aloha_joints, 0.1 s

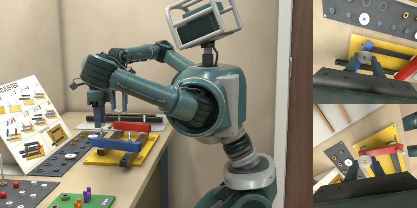R joints 117 43 -101 113 -69 90 -10, 396 -157 130, 1 0 -100, -98 22 -1, 39. L joints 119 31 -102 108 -65 86 -105, 395 87 132, 0 0 -100, 2 -100 0, 39. Torso joints 247. Base. Camera -96 1515 516, 19 -96 -21, -98 -19 -2
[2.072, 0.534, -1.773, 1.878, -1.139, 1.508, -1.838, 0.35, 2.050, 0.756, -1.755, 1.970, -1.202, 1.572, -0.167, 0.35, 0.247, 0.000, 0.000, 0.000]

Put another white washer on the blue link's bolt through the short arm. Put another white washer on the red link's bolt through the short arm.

[2.064, 0.526, -1.773, 1.884, -1.143, 1.497, -1.826, 0.25, 2.046, 0.755, -1.756, 1.971, -1.203, 1.573, -0.171, 0.25, 0.247, 0.000, 0.000, 0.000]
